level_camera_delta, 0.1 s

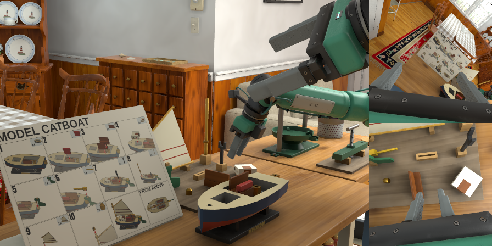R 152 417 1435, -33 91 24, 59 0 81, 29. L 111 77 668, -75 43 51, 33 -42 84, 110. Camera 527, 0 23 97, 100 -2 0

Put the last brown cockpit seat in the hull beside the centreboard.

R487490488 L500500500500500500500
